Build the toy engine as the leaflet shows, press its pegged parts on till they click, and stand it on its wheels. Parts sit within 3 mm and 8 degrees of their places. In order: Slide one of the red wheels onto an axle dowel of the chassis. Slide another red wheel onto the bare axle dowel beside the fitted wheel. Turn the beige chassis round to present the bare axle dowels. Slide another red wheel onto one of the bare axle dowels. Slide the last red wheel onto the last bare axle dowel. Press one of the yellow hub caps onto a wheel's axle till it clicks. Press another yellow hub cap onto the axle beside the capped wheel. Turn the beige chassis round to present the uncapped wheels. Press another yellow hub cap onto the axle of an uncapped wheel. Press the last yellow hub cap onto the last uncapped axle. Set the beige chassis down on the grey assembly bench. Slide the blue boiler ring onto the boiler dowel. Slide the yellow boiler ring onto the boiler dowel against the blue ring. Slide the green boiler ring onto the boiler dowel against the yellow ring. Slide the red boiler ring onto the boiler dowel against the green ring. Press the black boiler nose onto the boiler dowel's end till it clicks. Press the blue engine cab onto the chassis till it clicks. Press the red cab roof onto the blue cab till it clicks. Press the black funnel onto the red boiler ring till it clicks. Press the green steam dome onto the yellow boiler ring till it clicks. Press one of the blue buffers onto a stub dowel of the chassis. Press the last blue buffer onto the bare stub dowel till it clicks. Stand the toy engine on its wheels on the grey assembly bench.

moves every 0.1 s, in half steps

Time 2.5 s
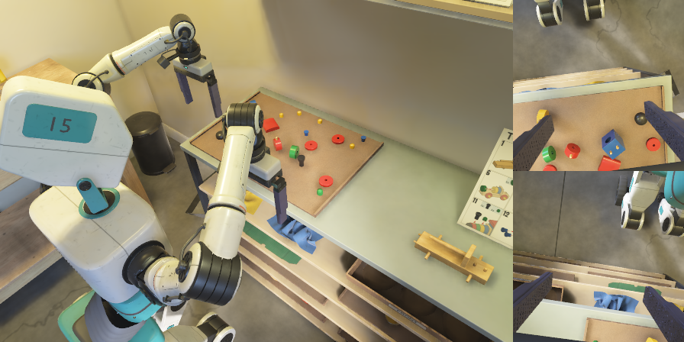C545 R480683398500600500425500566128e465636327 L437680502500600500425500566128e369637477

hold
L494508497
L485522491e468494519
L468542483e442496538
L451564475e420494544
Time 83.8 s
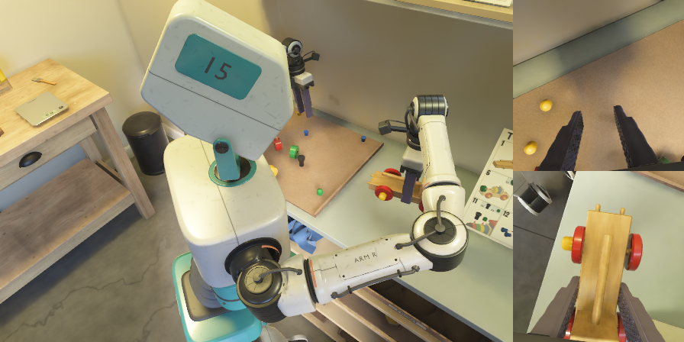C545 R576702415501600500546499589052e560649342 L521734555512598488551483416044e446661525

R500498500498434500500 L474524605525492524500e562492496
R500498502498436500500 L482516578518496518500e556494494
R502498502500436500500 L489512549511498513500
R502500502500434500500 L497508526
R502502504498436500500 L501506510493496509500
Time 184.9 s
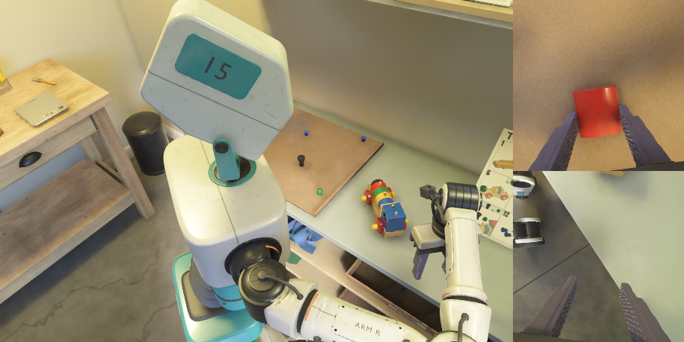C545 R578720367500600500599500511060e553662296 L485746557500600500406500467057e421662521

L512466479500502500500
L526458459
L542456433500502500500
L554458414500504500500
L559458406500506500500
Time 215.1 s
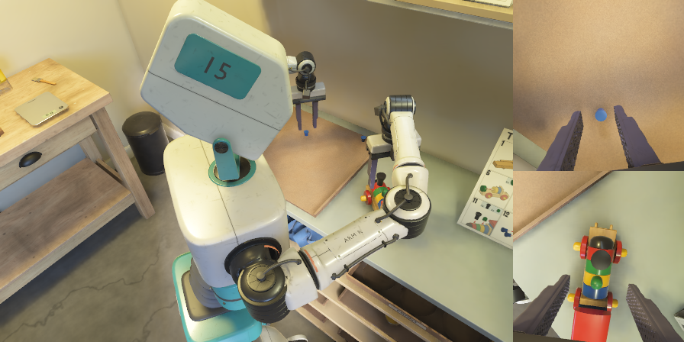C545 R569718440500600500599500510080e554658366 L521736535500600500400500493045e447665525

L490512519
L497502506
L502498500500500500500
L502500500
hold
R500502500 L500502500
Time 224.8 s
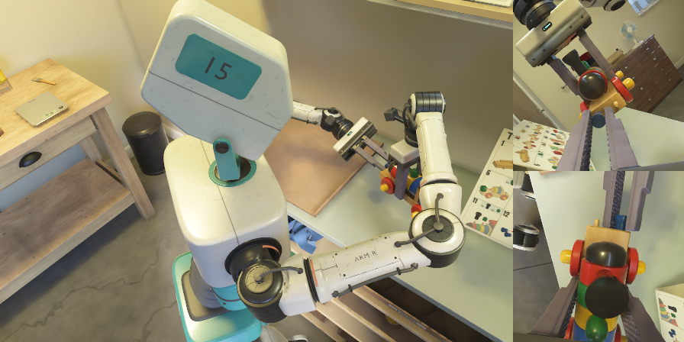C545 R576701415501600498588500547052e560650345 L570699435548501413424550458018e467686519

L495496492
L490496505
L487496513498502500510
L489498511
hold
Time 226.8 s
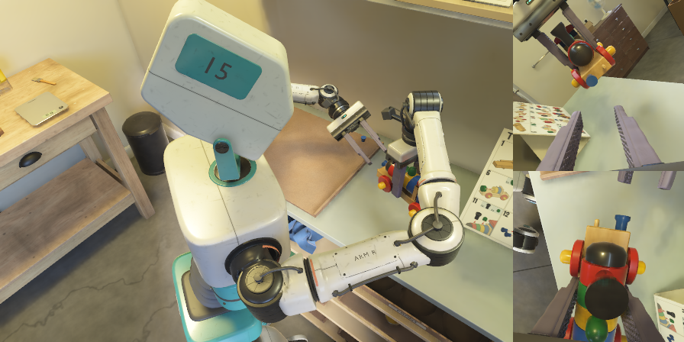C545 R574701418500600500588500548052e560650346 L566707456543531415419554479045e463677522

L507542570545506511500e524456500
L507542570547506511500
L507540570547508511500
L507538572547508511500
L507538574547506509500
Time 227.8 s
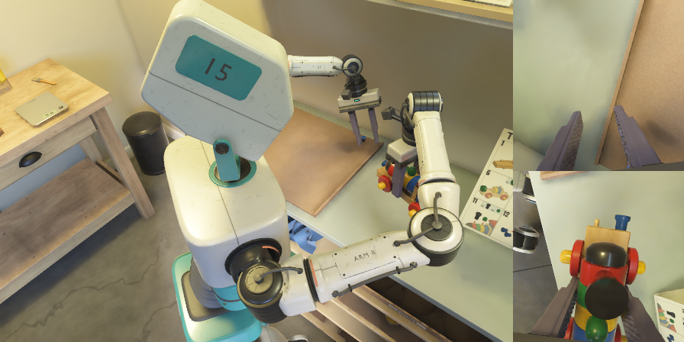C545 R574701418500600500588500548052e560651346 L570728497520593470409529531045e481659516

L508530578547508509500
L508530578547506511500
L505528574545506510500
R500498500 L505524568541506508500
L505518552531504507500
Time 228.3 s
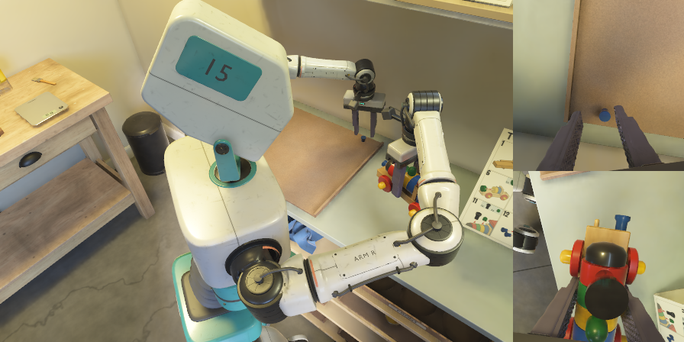C545 R574701418500600500588500548052e560651346 L571735517509599509410504544045e490656511

L503512532521502504500
L501506514
L500500504
L500500500500500500500
hold
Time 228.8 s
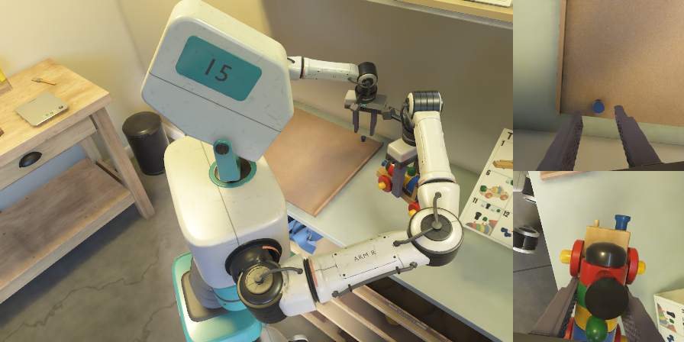C545 R574701418500600500588500548052e560651346 L572737520508598515410500544045e492656509

hold
L498506500
L498514500
L500524502
L500530504
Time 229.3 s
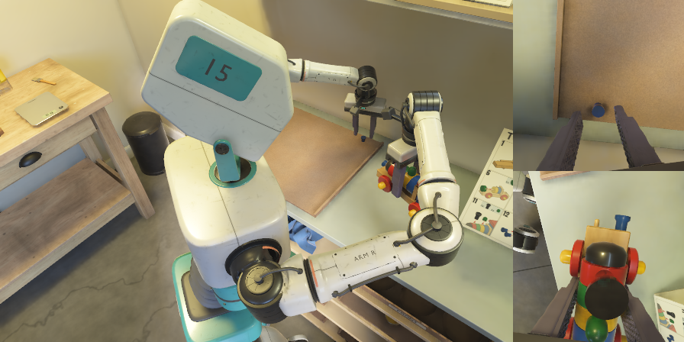C545 R574701418500600500588500548052e560651346 L572741520508599515410500544045e493658509

L500530504502500500500
L500526502
L500516500
L502508500
hold
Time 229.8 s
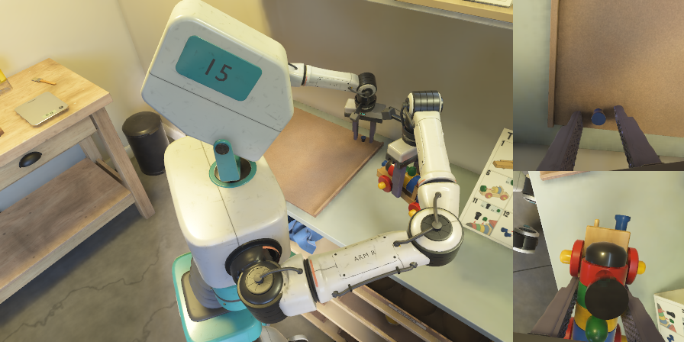C545 R574701418500600500588500548052e560651346 L572746521508598516410500544045e494661508

L500500500
L498498500500500500460
L498500502500500500460
L500500502500500500460
L500500500
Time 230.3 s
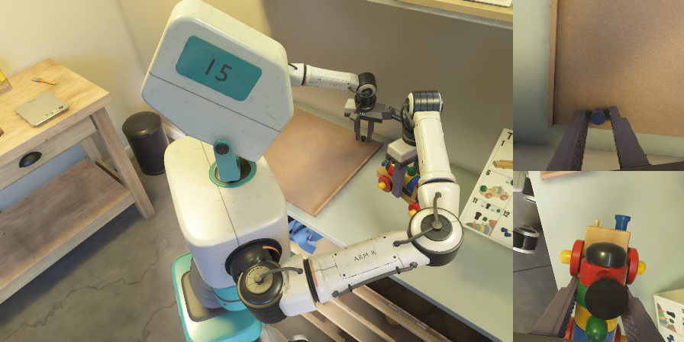C545 R574701418500600500588500548052e560651346 L572746521508598516410500544021e494661508

L500500498500500500469
hold
hold
hold
hold
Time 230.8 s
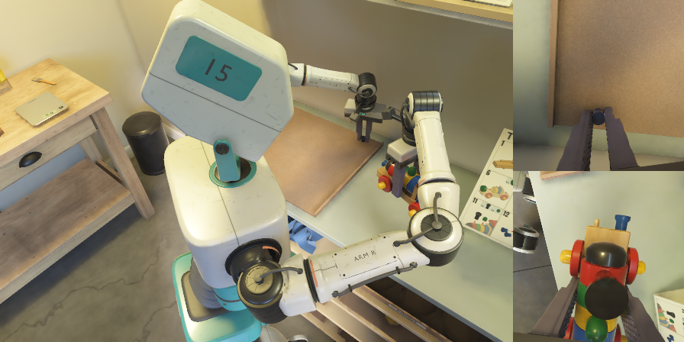C545 R574701418500600500588500548052e560651346 L572746521508598516410500544017e494661508

hold
hold
L500492500
L500480496498500500500
L496466482491500495500
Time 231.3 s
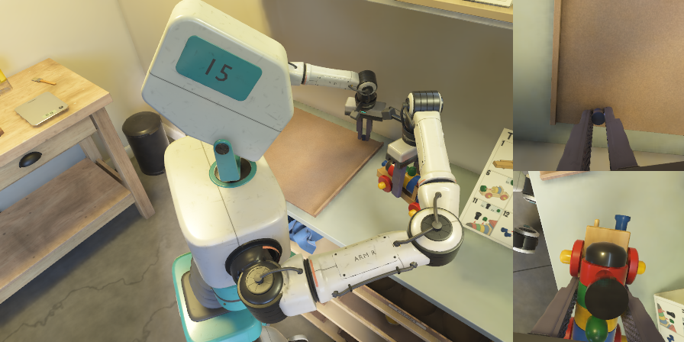C545 R574701418500600500588500548052e560651346 L572743520508599515410501544017e493660508

L492460465483502490500
L488458441470502483500
L486460423462502480500
L485458415457502476500e431500537
L485458411455502474500
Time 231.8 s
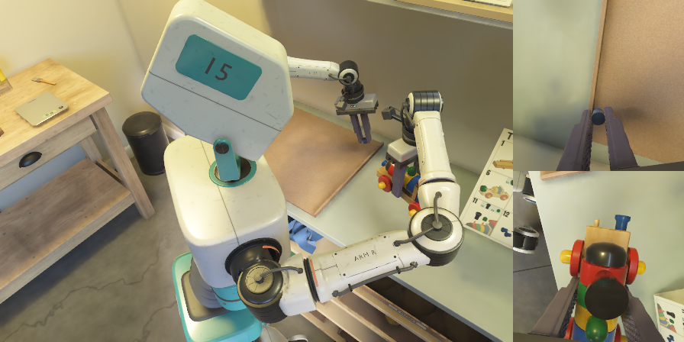C545 R574701418500600500588500548052e560651346 L569731501527595484414532541017e478658518

L485456411455504474500
L483458411455504476500
L483456413455502476500
L483454413455502474500
L483452415455504474500
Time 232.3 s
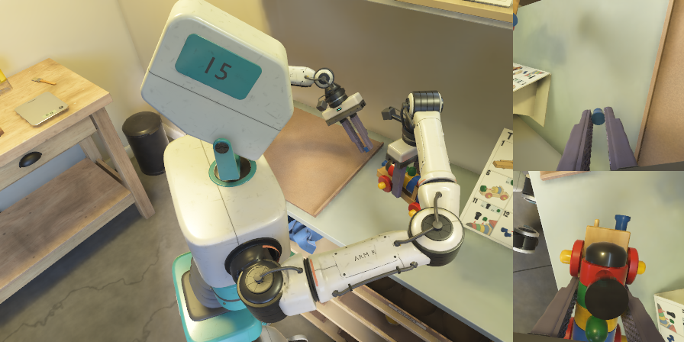C545 R574701418500600500588500548052e560650346 L564719477547571448427565522017e460664523

L481452415455504474500
L481452415455504474500
L482450417457502474500
L480448420457502474500
L480450422457504476500e484530498
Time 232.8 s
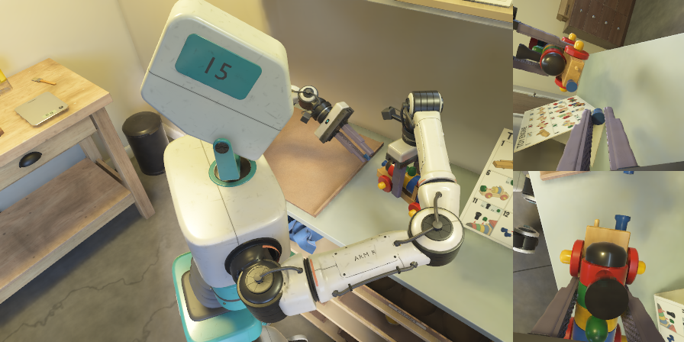C545 R574701418500600500588500548052e560650346 L559705454559531425446584493017e449672524

L486456425462504480500e500532496
L495464430470502483500
L501478448483500488500
L505488467491500495500
L502496484
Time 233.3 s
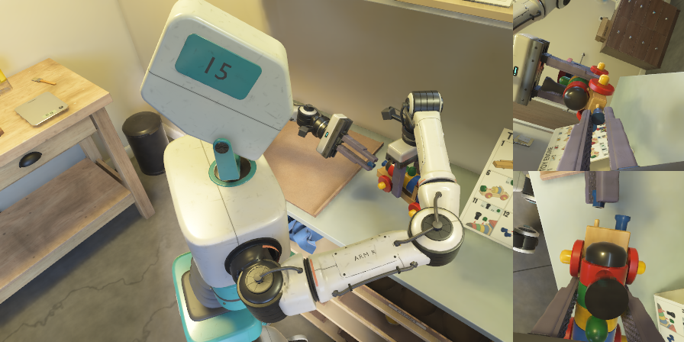C545 R574701418500600500588500548052e560650346 L559698439560510421456587477017e450679523

hold
Le498508498
hold
L500500500
hold
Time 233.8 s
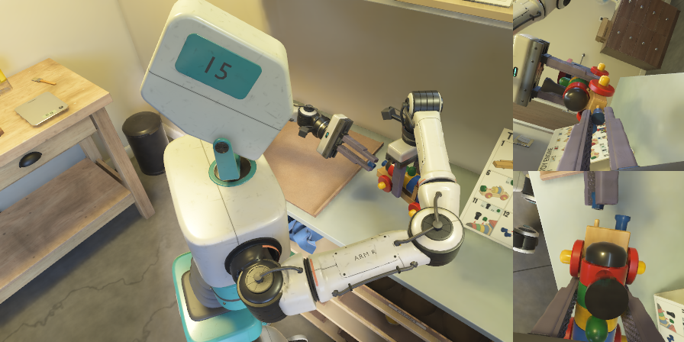C545 R574701418500600500588500548052e560650346 L559698439560510421456587477017e450681523

L502500498
L503500494
L505500491
L505500491
L505500491
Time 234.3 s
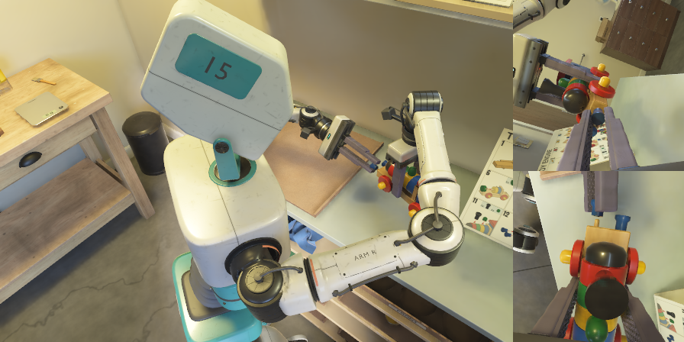C545 R574701418500600500588500548052e560650346 L560699437560510421456587477017e452681523

L505500491e504512498
L505500491
L503500492
hold
hold
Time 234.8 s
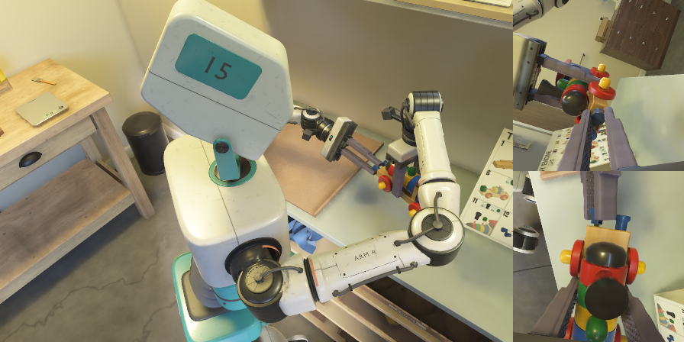C545 R574701418500600500588500548052e560650346 L561699436560510421456587477017e454683522

hold
L503500492
L506500483
L510498479
L512498475
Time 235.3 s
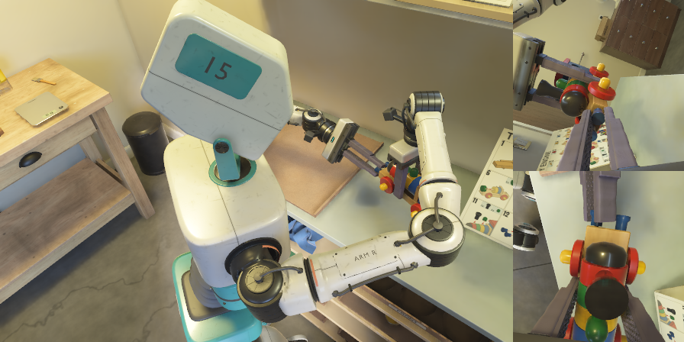C545 R575701416501600498588500548052e560650345 L563699434560510421456587477017e455683522

L511498471
L511496471498502498500
L504496479
L497496492
L490496505
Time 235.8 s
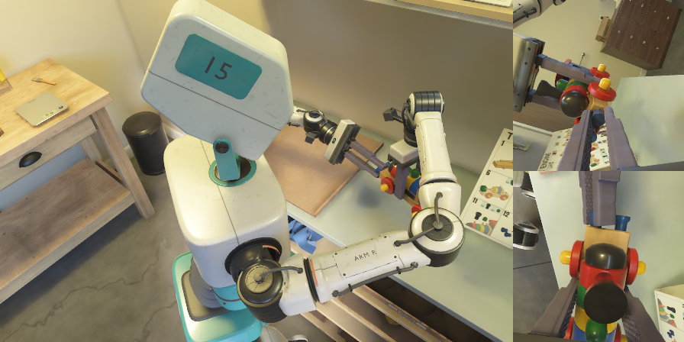C545 R575701416501600498588500548052e560650345 L563699433560510421456587477017e457684521

L487498513500502500510
L491500511
L497500506
hold
hold
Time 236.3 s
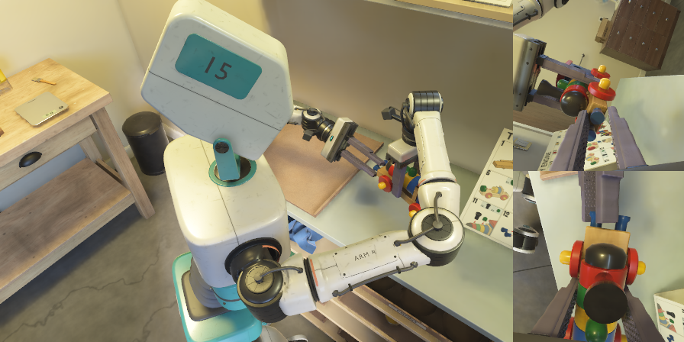C545 R574701418500600500588500548052e560650346 L562699435560510420456587477027e454683522

hold
hold
hold
L496500504
L491498511500500500523
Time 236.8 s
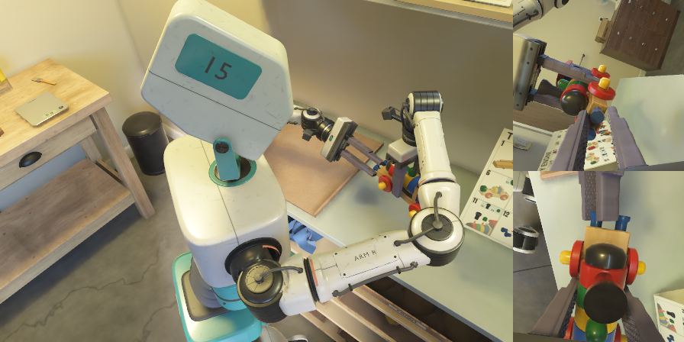C545 R574701418500600500588500548052e560650346 L561699436560510420456587477027e454683522

L481494528
L472488545
L464480562
L458474577
R500502500 L453470587
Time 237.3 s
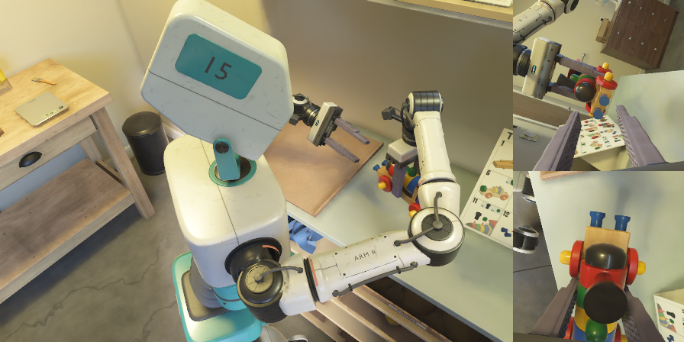C545 R574701418500600500588500548052e560650346 L552694452560510421456587477050e441677523

R500514502 L453470591
R502540504498496500500 L455470589
R506566503498494500500 L458472581
R507588507498494498500 L470478561
R509602507498494498500 L482486538
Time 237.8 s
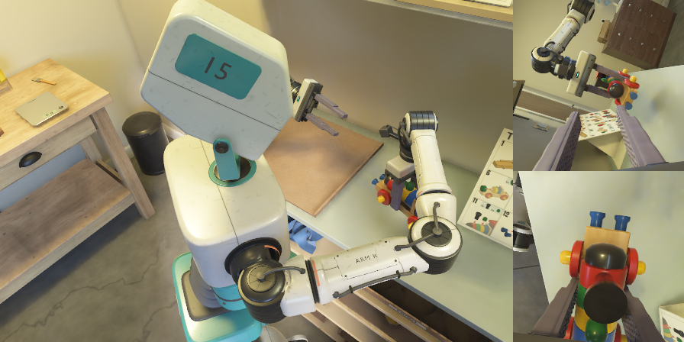C545 R576719419501600499586500552052e561658346 L541687473560510421456587477050e427666522

R507606509498494498500 L492494517
R509600507498494498500
R507584505498496498500 L500500500
R504564504498496498500
R502540504
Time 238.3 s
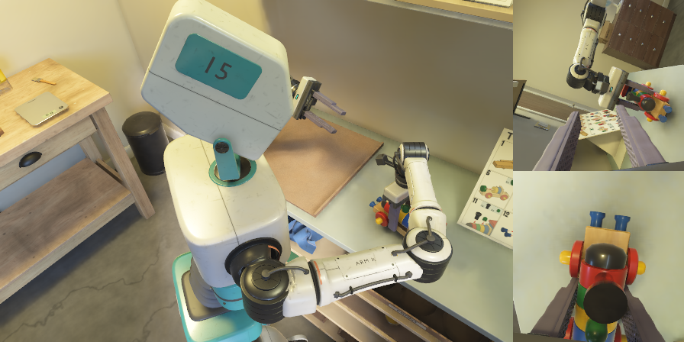C545 R577743421501600497583501556052e560670349 L540686474560510420455587477050e426665522

R500520502
R500508500
R500506498500500500522
hold
R500502500
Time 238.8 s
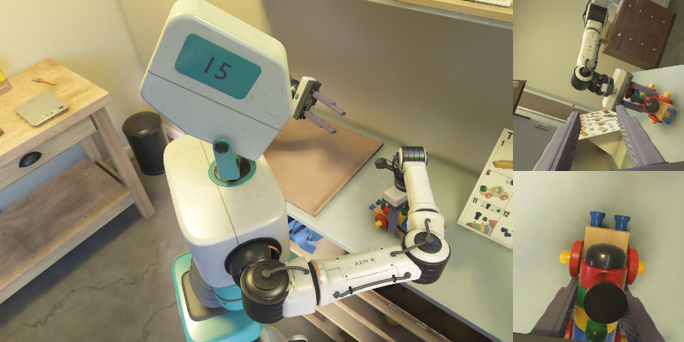C545 R578746421501600497583500556052e560672350 L540686474560510420456587477050e426665522

hold
hold
hold
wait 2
R498488500
R498472500
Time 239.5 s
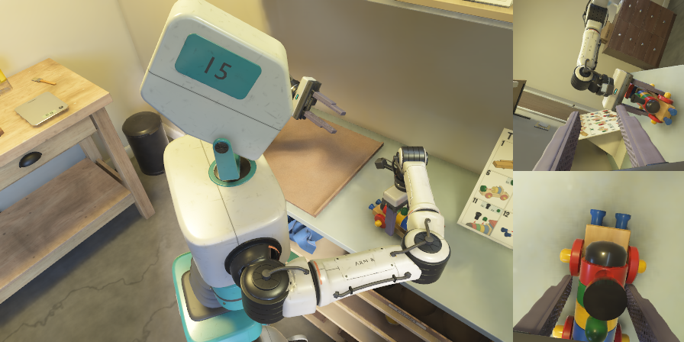C545 R577745421501600497583501556074e560672350 L540686474560510420456587477050e426665522

R500450500
R500430500
R500418500
R500418498
R501420486
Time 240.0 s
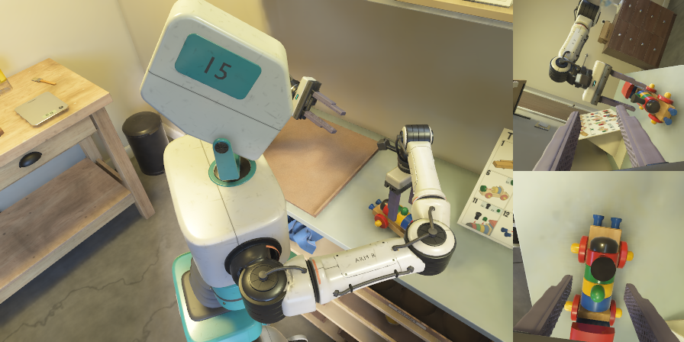C545 R577726421502600497583500556074e561662349 L540686474560510420456587477050e426665522

R501426470
R501436446
R502444423 L500500500
R501450415
R500456420
